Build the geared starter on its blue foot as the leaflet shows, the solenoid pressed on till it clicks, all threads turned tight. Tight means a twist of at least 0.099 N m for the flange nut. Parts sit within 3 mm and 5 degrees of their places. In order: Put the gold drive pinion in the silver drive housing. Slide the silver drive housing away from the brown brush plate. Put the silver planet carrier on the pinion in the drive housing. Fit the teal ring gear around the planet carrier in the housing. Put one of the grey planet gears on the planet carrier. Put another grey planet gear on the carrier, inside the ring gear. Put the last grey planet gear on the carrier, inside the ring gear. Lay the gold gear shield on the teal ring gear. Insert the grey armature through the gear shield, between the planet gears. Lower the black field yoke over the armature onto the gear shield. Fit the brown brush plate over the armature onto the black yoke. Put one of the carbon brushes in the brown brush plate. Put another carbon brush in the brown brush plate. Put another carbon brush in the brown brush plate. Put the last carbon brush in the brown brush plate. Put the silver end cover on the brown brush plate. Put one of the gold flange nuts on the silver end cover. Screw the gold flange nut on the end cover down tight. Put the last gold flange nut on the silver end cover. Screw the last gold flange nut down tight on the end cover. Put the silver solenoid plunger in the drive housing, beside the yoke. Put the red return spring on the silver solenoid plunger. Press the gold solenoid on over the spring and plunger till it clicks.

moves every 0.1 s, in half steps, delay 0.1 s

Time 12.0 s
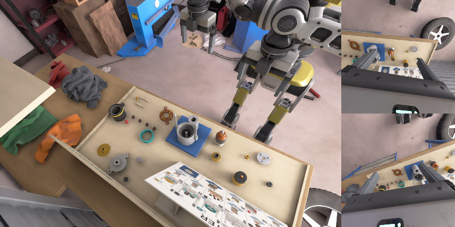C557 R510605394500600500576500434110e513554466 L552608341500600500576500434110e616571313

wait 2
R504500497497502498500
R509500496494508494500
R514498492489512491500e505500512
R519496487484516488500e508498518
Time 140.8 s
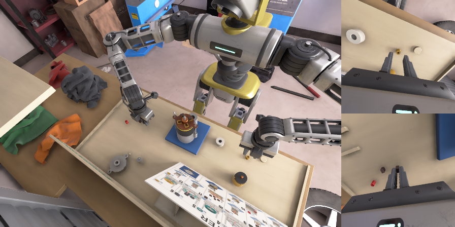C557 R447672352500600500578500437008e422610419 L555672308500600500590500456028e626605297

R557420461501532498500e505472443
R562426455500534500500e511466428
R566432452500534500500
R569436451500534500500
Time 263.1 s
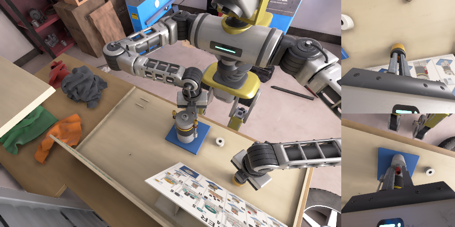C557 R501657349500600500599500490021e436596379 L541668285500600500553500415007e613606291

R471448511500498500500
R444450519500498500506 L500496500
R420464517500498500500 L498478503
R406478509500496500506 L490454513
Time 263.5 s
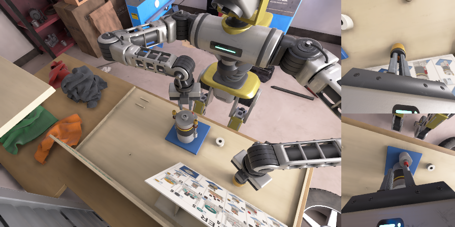C557 R490645352500600500600500491027e429590391 L541667286500600500553500415007e613605291

R399492501 L475442536
R398502493500498500500 L463440562500502500500
R399510492502496501500 L459444578
R401512493 L459452585500502500500
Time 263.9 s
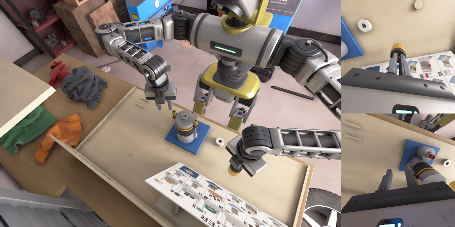C557 R468645351501600500600499494033e423593408 L534654297500600500552500415007e606602289

R408510497499498502500 L463460587
R418510502499498502503 L462462589500502500500
R441506508 L463464591e426470493
R460502510e498494529 L461464590502502501500
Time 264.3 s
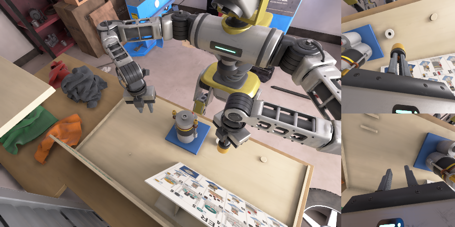C557 R451647352500600500600500495036e421596417 L526646317500600500551500414007e591597286

R480500507e499490518 L462466589
R495500502e499498506 L457468588500502500500
L451472587500502500500
L444474583
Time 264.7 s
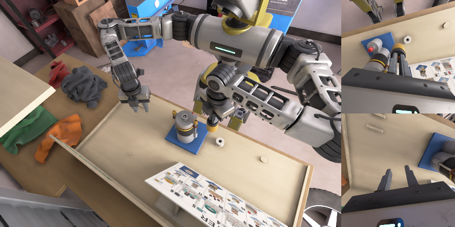C557 R448647352500600500600500495036e421595420 L518640334500600500550499413007e576592288

L440482570502502501500
L438488553
L447494532
L462498515
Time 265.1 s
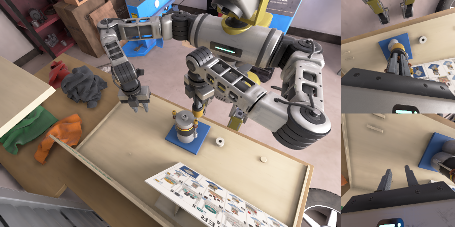C557 R448647352500600500600500495036e421595419 L504637349500600500549500413007e553588296

L480500503
hold
L500498500
hold
hold
